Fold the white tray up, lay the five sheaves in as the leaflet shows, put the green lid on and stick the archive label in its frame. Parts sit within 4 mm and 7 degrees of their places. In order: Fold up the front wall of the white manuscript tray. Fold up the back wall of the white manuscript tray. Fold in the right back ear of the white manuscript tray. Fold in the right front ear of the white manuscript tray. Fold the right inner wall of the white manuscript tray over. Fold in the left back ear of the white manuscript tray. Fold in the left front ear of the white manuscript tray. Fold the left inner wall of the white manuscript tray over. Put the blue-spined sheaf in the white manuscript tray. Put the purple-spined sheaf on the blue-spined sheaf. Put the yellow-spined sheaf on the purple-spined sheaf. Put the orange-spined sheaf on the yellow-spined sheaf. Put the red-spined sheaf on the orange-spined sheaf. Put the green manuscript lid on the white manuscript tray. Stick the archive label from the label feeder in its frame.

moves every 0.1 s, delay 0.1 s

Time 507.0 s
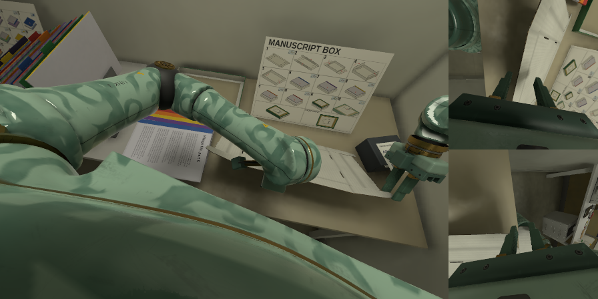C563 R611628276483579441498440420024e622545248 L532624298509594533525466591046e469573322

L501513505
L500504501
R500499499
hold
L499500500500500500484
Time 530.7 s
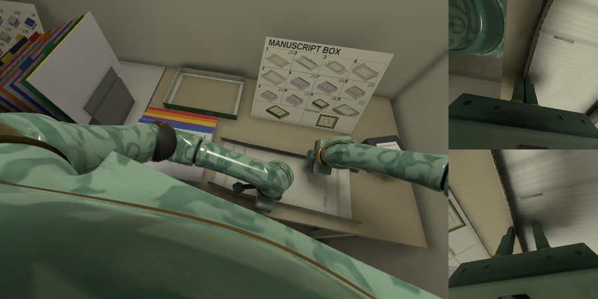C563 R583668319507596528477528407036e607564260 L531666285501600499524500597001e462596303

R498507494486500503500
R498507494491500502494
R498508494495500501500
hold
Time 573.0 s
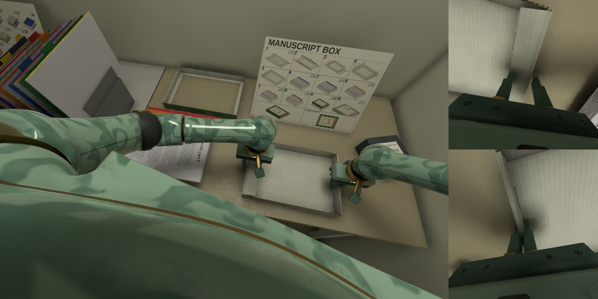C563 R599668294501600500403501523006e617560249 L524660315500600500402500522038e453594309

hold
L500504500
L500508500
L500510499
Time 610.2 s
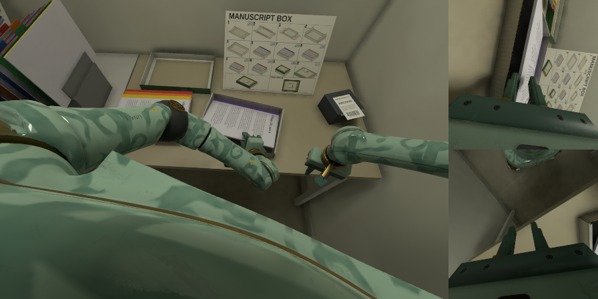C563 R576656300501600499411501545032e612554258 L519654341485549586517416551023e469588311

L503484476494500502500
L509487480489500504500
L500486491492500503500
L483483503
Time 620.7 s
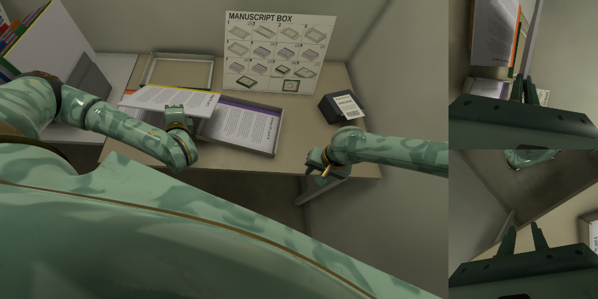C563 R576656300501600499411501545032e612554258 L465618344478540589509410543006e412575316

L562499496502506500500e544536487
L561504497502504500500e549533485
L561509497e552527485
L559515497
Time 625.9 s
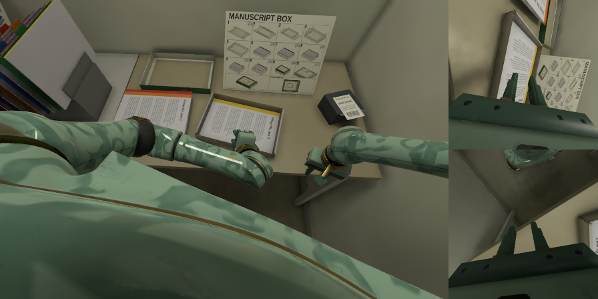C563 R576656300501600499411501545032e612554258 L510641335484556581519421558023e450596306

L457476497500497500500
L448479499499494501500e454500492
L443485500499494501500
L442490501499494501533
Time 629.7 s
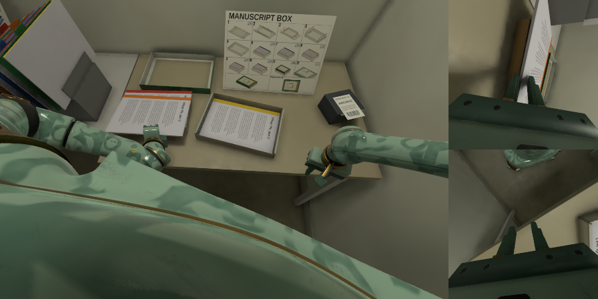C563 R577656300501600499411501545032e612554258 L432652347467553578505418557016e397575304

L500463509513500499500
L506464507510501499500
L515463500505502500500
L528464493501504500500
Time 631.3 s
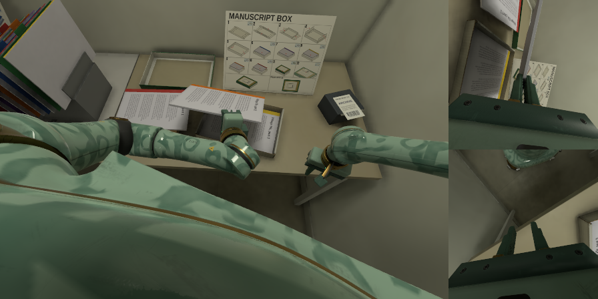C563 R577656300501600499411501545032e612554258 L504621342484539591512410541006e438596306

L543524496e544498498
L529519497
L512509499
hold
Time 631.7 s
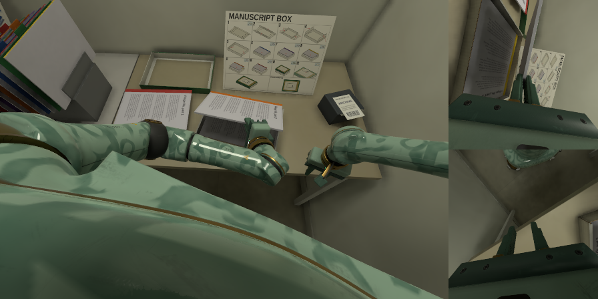C563 R576656300501600499411501545032e612554258 L520630341485539591513410541006e457597304

hold
hold
hold
L501511501502500500500
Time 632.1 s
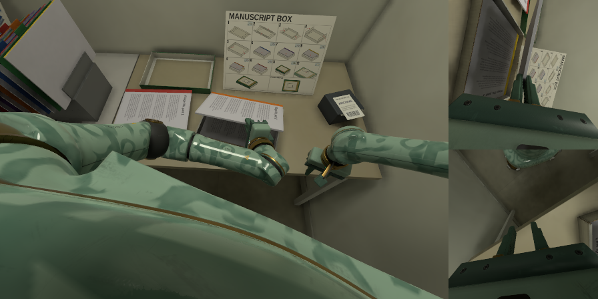C563 R576656300501600499411501545032e612554258 L520630341485540591512410541006e458596304

L501522503503501500500
L501524505
L501520506
L502511507
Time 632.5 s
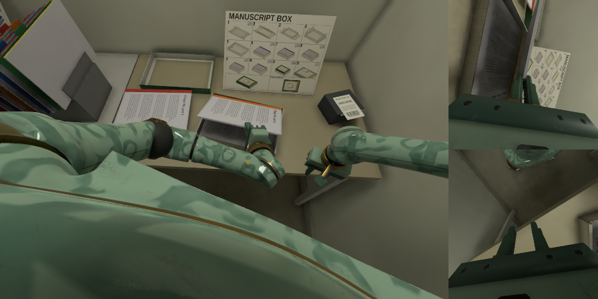C563 R576656300501600499411501545032e612554258 L521639343486538592513409539006e460596304

L503503507
L501499506
L500499502
L499499498
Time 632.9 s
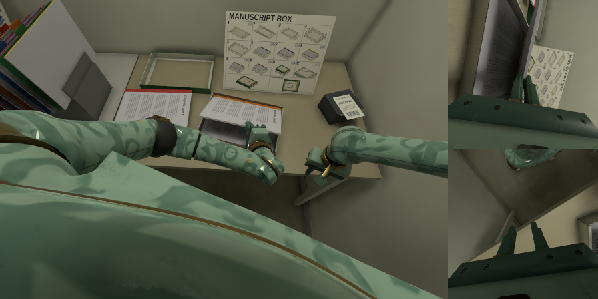C563 R577656300501600499411501545032e612554258 L521641346487538591513409540006e462595305

L499499496
L499504496
L499508497e504500500
L498513496499500501500
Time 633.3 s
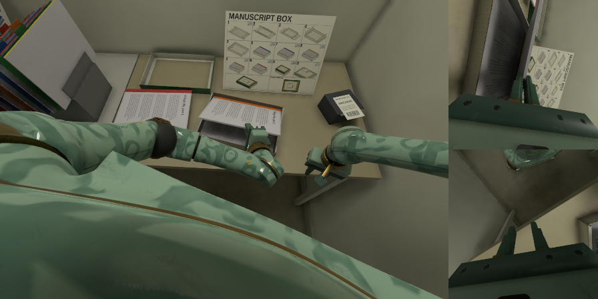C563 R576656300501600499411501545032e612554258 L521642345486538591512409540006e462596304

L498516494497500502500
L498519492494500502500
L498519492493500502500
L498519494492500502500
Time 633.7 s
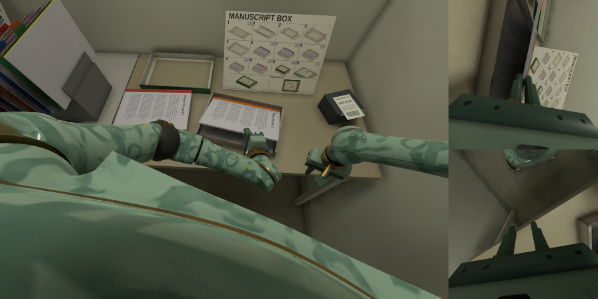C563 R577656300501600499411501545032e612554258 L521648343486539591514410541008e463596303

L498518495492500503500
L498512497
L499506498495500501513
hold
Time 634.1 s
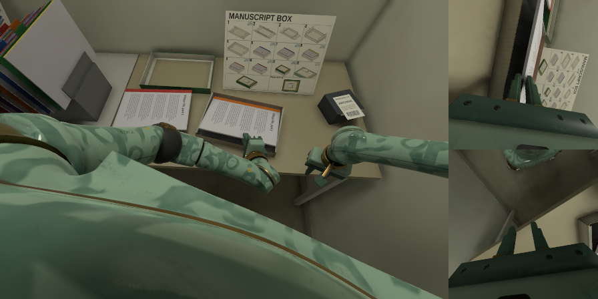C563 R576656300501600499411501545032e612554258 L520654341485544589515412546014e464597302

hold
hold
L499498498
L496491489
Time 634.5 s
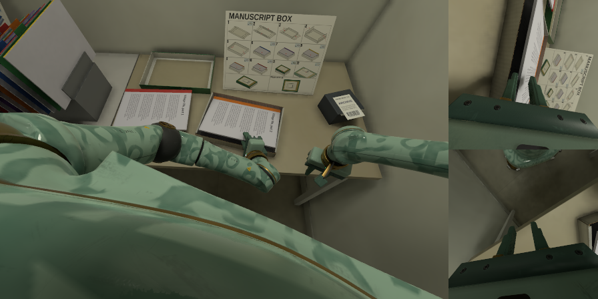C563 R576656300501600499411501545032e612554258 L520654341485546587515414548024e464596302

L495485478499500501500
L503485475494500502500e497505493
L510487479489500504500
L500485492492499503500
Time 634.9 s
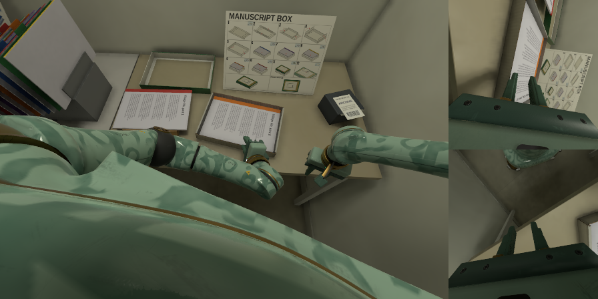C563 R577656300501600499411501545032e612554258 L520650333484552584517418554023e461599300

L483484502
L471483507
L472483508
L483489505
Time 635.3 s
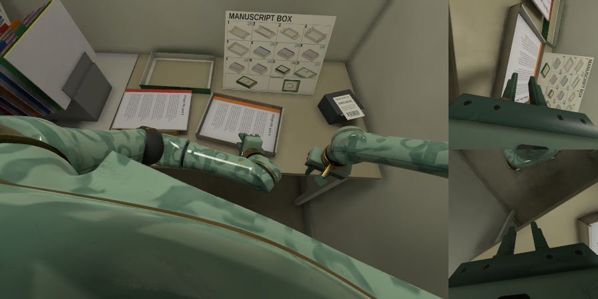C563 R577656300501600499411501545032e612554258 L513643333483556581518421559023e454599301

L494496502
hold
hold
hold
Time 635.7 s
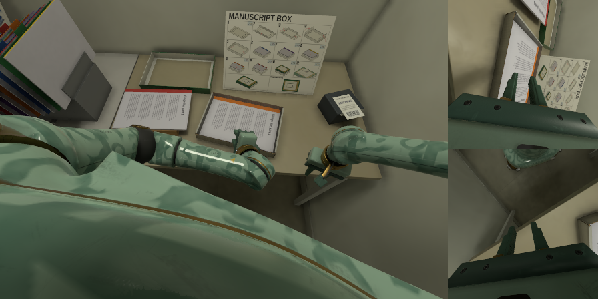C563 R576656300501600499411501545032e612554258 L510641334482556581518421558023e449599302

L492485498499498500500e493501498
L482470498498496500500e484505493
L468466503498494500500
L455470509498493501500e465509482
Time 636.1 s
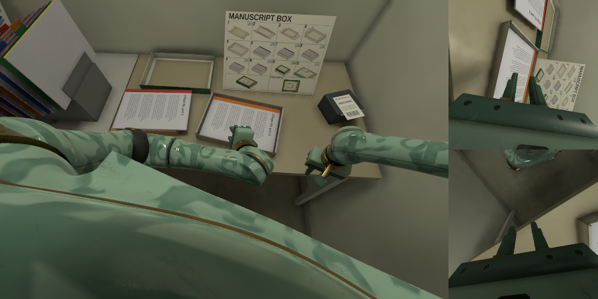C563 R576656300501600499411501545032e612554258 L505633334480557579516422561023e446600301

L447479514499493501500e459505483
L443487518499493501532
L443496521499494501500
L444501522499494501500
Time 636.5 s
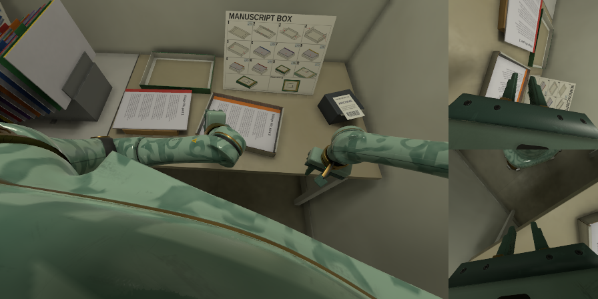C563 R577656300501600499411501545032e612554258 L484626340472560575511424564038e429601296

L445506523499495501500e454470513
L447510523498496501500e456465515
L448514524e459462513
L450516524
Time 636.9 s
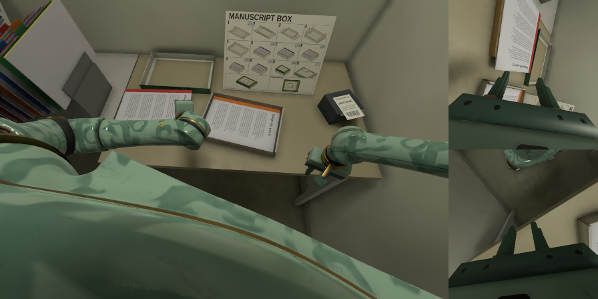C563 R577656300501600499411501545032e612554258 L461629350467561572507425566055e410589302

L451520525
L455522525
L462523523
L470521519
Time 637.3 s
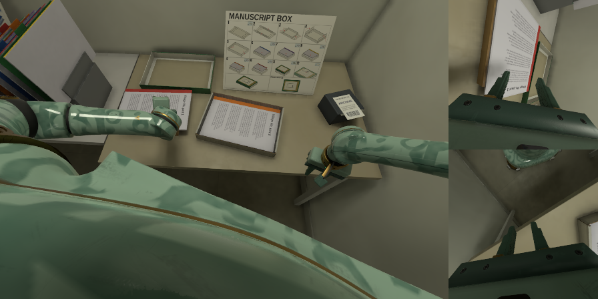C563 R577656300501600499411501545032e612554258 L441638362466561572507425566055e397576304

L484513510
L495504503
hold
hold
hold
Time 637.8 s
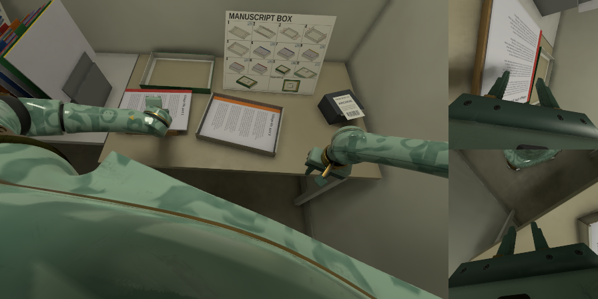C563 R577656300501600499411501545032e612554258 L435642366466561572507426566055e394573303

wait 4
L501500500
hold
hold
hold
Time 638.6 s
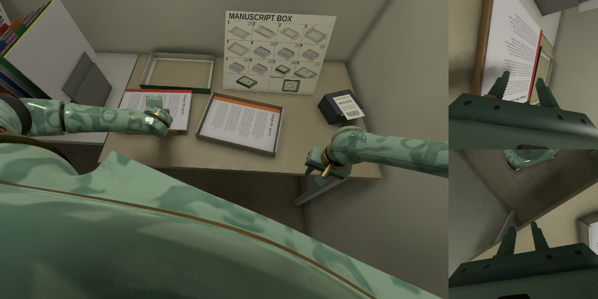C563 R577656300501600499411501545032e612554258 L435642366466561572507426566055e395573303

L500507506500498500500
L501514511500496500500
L502516512500496500500
L501514509500497500500
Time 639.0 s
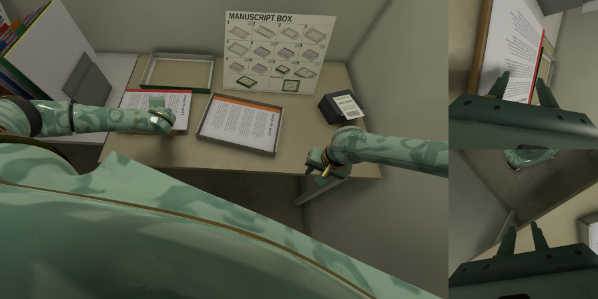C563 R577656300501600499411501545032e612554258 L435646369464561570505426567055e397576304

L501512505
L500509500
L500505495e501500501
L499502489
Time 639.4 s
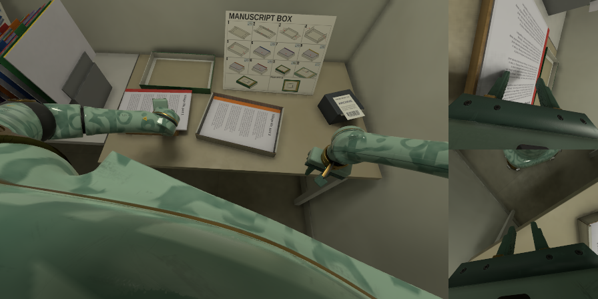C563 R577656300501600499411501545032e612554258 L435651371462561570503425567055e401579305

L499502486
L499502486
L499502486
L499501486
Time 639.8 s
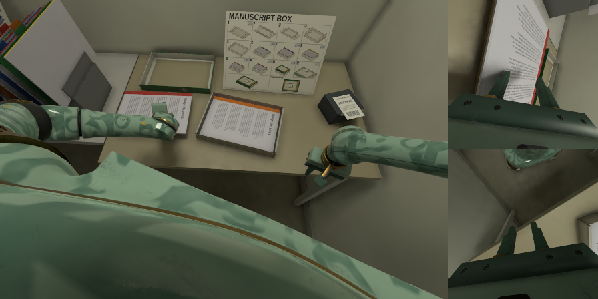C563 R577656300501600499411501545032e612554258 L435651366463560570504425566055e400579304

L499497490
L500492495
L499487499500499500500
L500488497
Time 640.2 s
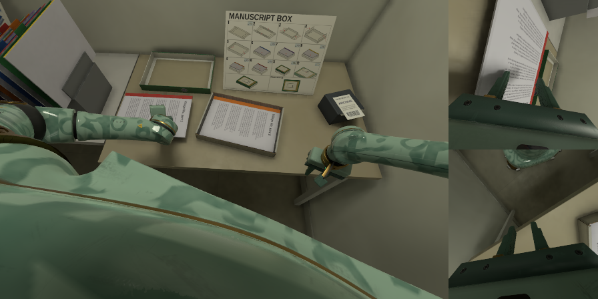C563 R577656300501600499411501545032e612554258 L435649362463561570503426567055e398578303

L503495486
L507502474
L509505467
L509505465
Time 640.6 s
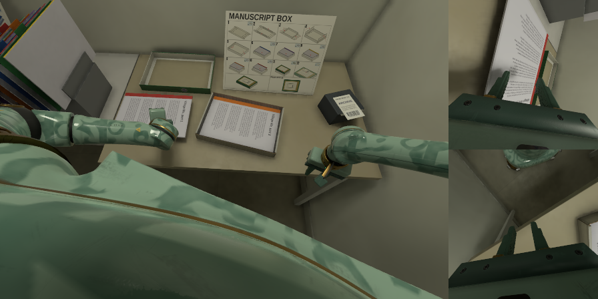C563 R577656300501600499411501545032e612554258 L437648355462561570503426567055e397578301

L508505466
L507505469e502509490
L505504480
hold
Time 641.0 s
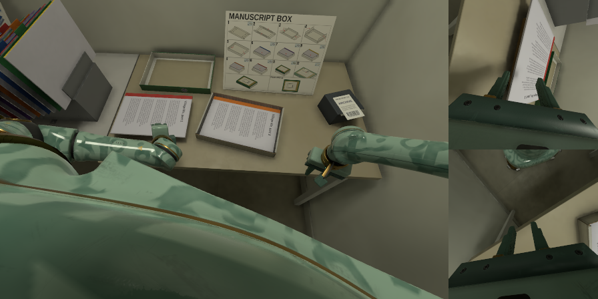C563 R577656300501600499411501545032e612555258 L440650342463561570503425567055e397583296

L500500499
hold
hold
hold
L494507508500502500500
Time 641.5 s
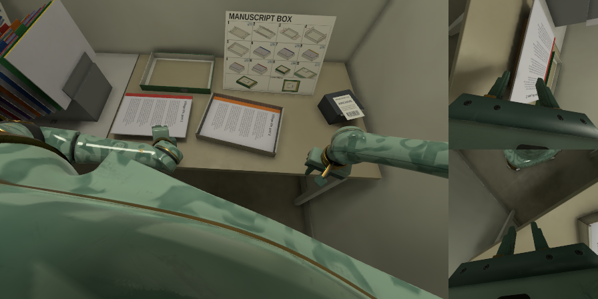C563 R577656300501600499411501545032e612555258 L440650341462561570503425567055e397584295

L489515516500504500500
L487517520
L488516519499502499500
L490515517
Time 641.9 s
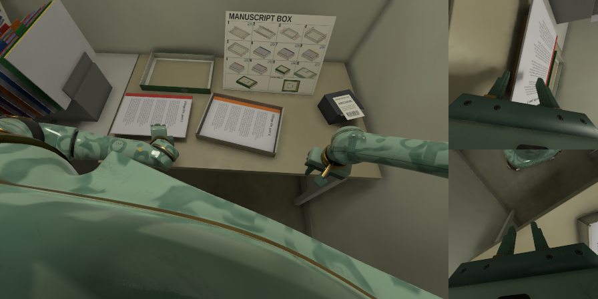C563 R577656300501600499411501545032e612555258 L437655347464561571506425566055e397582297

L492513515
L496508509
L499502503500501500460
L500500500500500500460
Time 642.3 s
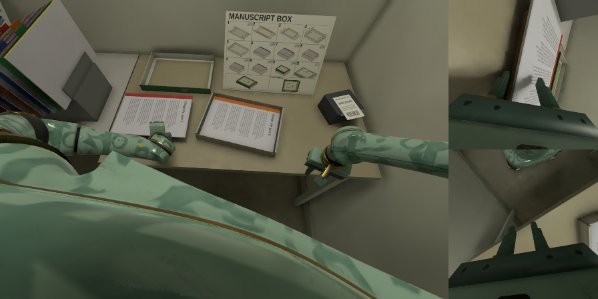C563 R577656300501600499411501545032e612554258 L433660353466561571506426567055e398581299

L500500499500500500460
L500501498499500500490
L499502498498500500490
L499495497500500500490
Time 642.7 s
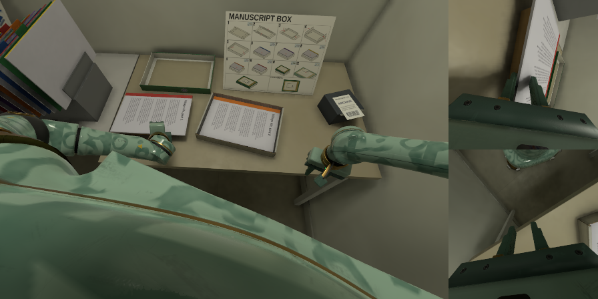C563 R577656300501600499411501545032e612555259 L434660354466559573506424565027e398582299

L499486496503500499490
L499475497507500499490
L500466501511500499490e491492499
L500462506514499499491e492491500
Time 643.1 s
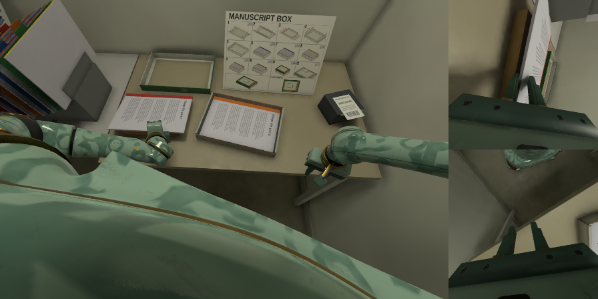C563 R577656300501600499411501545032e612555258 L433654353467553578505419558018e396580297

L502462509514500499493
L510462503509502499495
L520462494503503500500
L533462490501504500500
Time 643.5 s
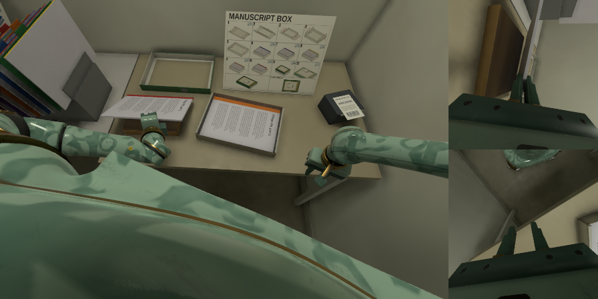C563 R577656300501600499411501545032e612555258 L435638355469539586504410543006e393577297

L545463489501505500500
L553468490501506500500e523522505
L557474491502506500500e533528506
L560481492502506500500e541531504
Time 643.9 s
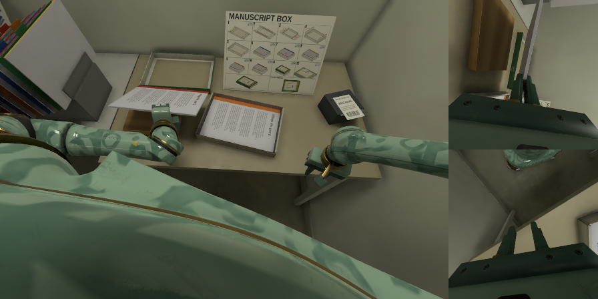C563 R577656300501600499411501545032e612554258 L453624350474540588507410543006e397582298

L562487492502506500500e547531503
L562492492501505500500e550527503
L562497492501505500500
L562502493501504499500
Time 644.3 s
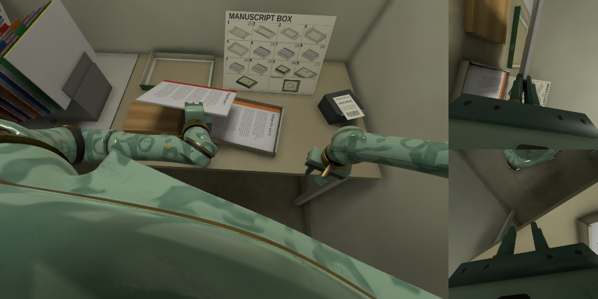C563 R577656300501600499411501545032e612554258 L478618347480539590510410542006e417595299

L561506493
L559512493e557510498
L557518492e555505499
L549522493
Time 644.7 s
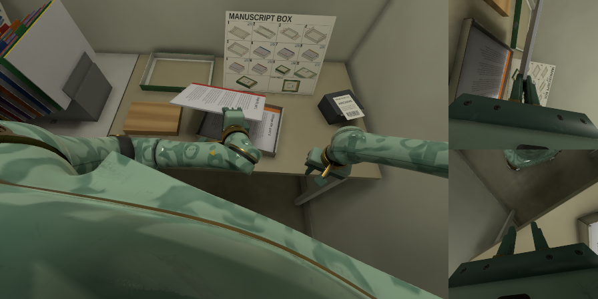C563 R577656300501600499411501545032e612554258 L505621344483539591511410541006e441602298

L536522494
L519515496500501500500
L506505499
hold
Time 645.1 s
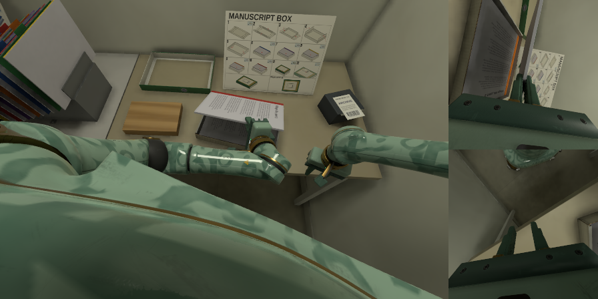C563 R576656300501600499411501545032e612554258 L520629341484539591512410541006e457602296

hold
hold
L499500499502500500500
hold
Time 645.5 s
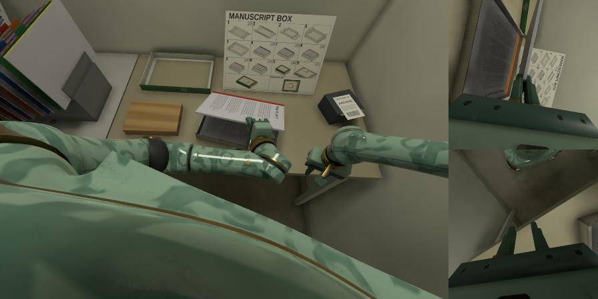C563 R576656300501600499411501545032e612554258 L521629342484540590512410542006e457602296

hold
hold
hold
L501510502
L501522504502501500500
